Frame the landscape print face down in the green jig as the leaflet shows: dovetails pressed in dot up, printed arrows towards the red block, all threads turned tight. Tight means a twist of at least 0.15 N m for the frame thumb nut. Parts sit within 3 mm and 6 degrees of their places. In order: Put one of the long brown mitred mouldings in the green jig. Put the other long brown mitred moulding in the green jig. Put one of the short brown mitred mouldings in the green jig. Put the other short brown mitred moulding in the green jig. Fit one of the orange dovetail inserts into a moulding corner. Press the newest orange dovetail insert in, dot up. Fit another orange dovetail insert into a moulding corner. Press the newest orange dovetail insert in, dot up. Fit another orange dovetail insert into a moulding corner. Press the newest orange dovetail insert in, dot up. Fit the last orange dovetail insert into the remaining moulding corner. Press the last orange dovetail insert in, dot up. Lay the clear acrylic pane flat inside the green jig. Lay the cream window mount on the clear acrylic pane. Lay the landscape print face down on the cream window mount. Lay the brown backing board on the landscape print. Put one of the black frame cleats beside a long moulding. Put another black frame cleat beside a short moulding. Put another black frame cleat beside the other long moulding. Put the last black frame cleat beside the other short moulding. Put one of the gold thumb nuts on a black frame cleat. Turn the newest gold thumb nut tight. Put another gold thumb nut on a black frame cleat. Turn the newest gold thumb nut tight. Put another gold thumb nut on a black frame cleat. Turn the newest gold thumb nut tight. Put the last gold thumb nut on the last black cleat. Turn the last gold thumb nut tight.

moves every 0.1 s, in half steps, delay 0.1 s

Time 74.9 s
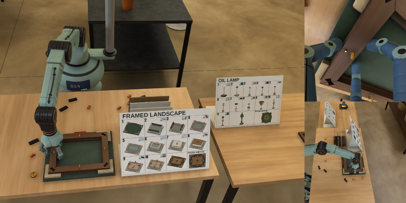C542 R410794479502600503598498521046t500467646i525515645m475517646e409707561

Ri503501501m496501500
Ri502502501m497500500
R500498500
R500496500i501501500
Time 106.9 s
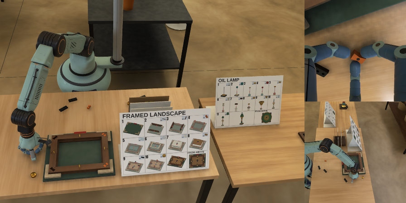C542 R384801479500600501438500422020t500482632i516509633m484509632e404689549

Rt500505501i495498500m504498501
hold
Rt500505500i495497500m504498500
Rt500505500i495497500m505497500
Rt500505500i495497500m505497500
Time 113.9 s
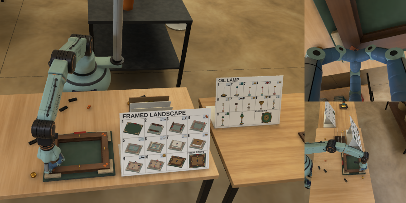C542 R413791455500600500582500443000t500495631i505503631m494503631e417705539

hold
R500482500
R500464500
R500458500t500515488i480488480m520488480
R500466500t500511491i484491486m516491486
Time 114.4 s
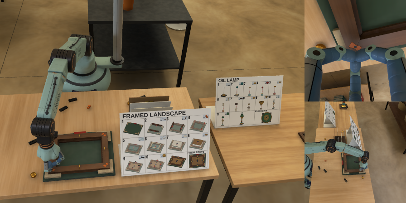C542 R413787455500600500582500443000t500495631i505503631m494503631e417704540

R500480500t500507494i489494491m511494491
R500494500t500503497i494498495m506498495
R500500500t500499500i499501500m501501500
Ri500501499m500501499
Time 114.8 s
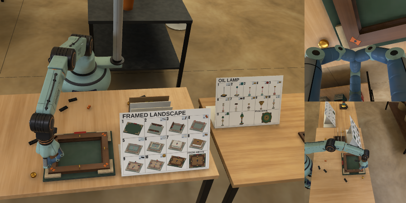C542 R413782455500600500582500443000t500493632i506504631m494504632e417702540

Rt500500499
B497503500
B492509500
Ri498499500m502499499 B486517500
R503496503500500500500t500501501i499500501m501500501 B482523500
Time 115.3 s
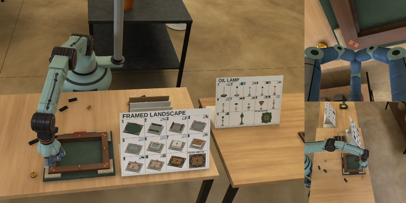C542 R414782457500600501582500443000t500492631i507505631m493505632e419702542

Rt500502501m502500501 B478528500
Ri498500501 B475531500
Rt500500499i499500499m501500499 B473533500
Rt500501498i497499497m503499497 B472534500
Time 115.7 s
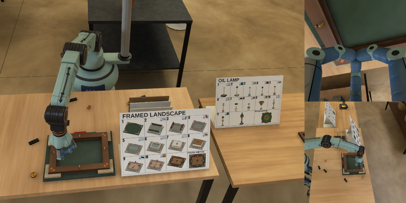C542 R425782470500600501582500443000t500493633i507505633m493506633e428703553

B474532500
Rt500505497i493497495m507496495 B475530500
Rt500502499i497499498m503499498 B478527500
Ri497499499 B483522500
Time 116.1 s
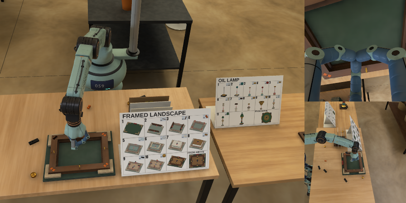C542 R437782483500600501582500443000t500493632i506505631m494505632e441703567

B487516500
B492509500
Ri498499499
Rm503499499
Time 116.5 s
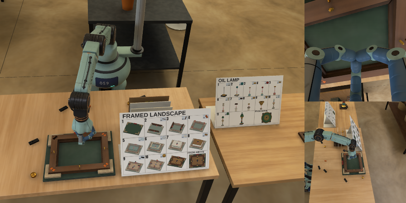C542 R443782490500600500582500443000t500493632i506505632m493505632e447703574

hold
hold
Rt500502499
hold
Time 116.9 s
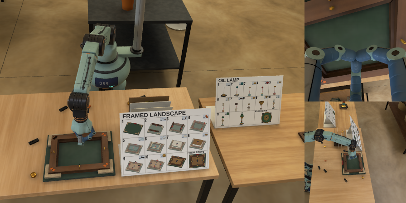C542 R442782489500600501582500443000t500493632i506505632m493505632e447703574

hold
R500486508500504500500m502499498
R498474521500510500500t500498500i501501500m499501499
R495482549500522500500t500492500i506504500m494504500
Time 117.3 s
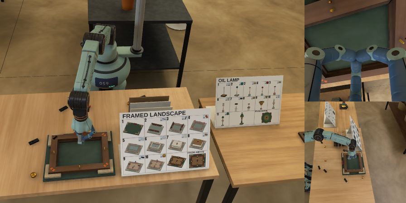C542 R442780490500600500581500441000t500493632i506505632m493506632e447701575

R494498579500534500500t500490501i509506501m492505501
R492508603500544500500i507504501m493504501
R490514619500552500500t500496500m496502500
R490518624503554500500m498500500
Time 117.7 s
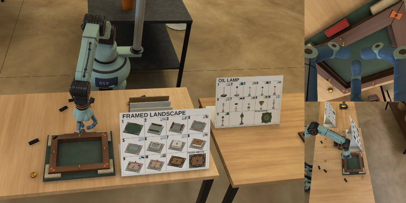C542 R441780509500600499561500421018t500484633i514510633m486510633e447682586

R490520624503554500500
R489520623503554500500i501499500
R490520624503554500500
R490522622503554500500i500499500m500499500
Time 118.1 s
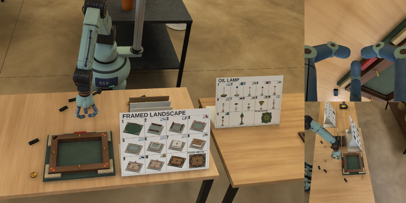C542 R439784536500600500524500403020t500483632i515510633m485510633e447666601

R490524622501554499500
R492524609501548499500
R494524590503540500500
R495526561503526500500
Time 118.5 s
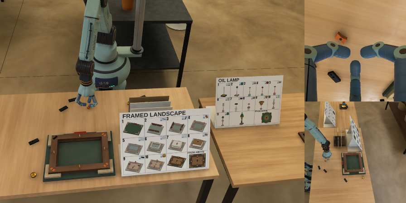C542 R437789561500600499486499401019t500483632i515509633m485509633e447658613

R497526534503514500500
R498518513
hold
R500500500500500500500
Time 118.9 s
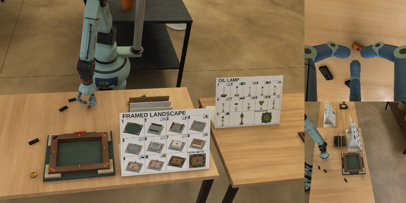C542 R436793568500600501476501403019t500483632i515509633m485509633e446657614

hold
R500502500
R500516500
R500530500
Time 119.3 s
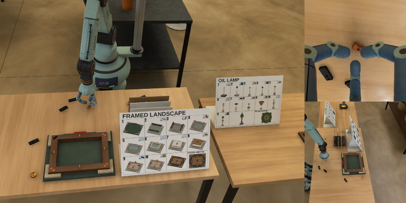C542 R436794568500600500476500403019t500483632i515509633m485509633e446657614

R499532499
R500526500
R500514500
R500504500
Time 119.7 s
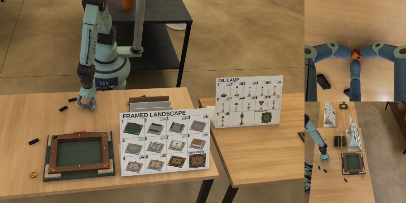C542 R436800568500600501476501403019t500483632i515509633m485509633e446661609

hold
Rt500505500i496497500m504497500
hold
Rt500505500i495497500m505497500
Rt500504500i495497500m505498500
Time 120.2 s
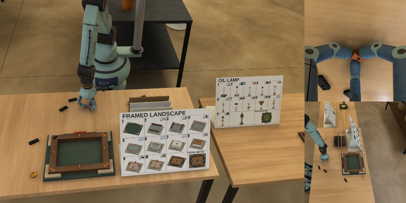C542 R436800568500600501476501403013t500486633i513507633m487507633e446661608

Rt500504500i497499500m503499500
Rt500501498i497498497m503499497
R500502500t500503497i493496494m507496494
Rt500506495i489494491m511494491
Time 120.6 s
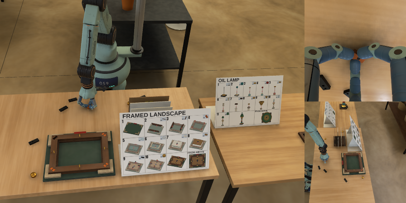C542 R436800568500600501476501403008t500489632i511506633m489506633e446661608

Ri488495491
hold
Rm511495492
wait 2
R500480497500502500500
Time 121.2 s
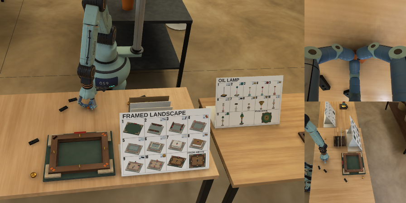C542 R436800568500600501476501403007t500490631i511505633m489505632e446661608

R497462494
R489458477500504500500
R478466455500508500500
R465474425499512501500
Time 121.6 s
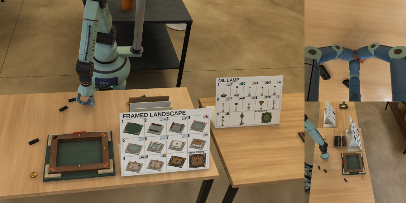C542 R435793564500600500473500404007t500490631i511505633m489505632e446658612

R457482402497516503500
R451486391497518503500i488496492m512496492
R449486388496518501500
R446486388496518501500
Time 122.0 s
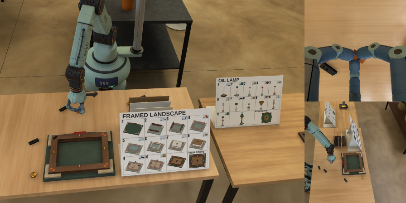C542 R425789542499600499462499408007t500490631i511505633m489505632e442664605

R447488389496518501500
R449490388496518501500
R449490391496518501500
R456494406496516501500
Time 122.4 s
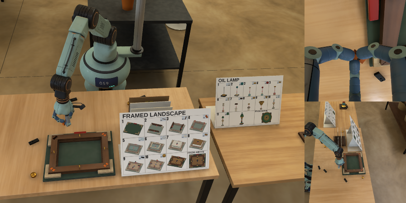C542 R413786518498600498450497414007t500490631i511505633m489505632e436676592

R465500425496514501500
R478510449i487497491
R488520470497504503500
R494514489
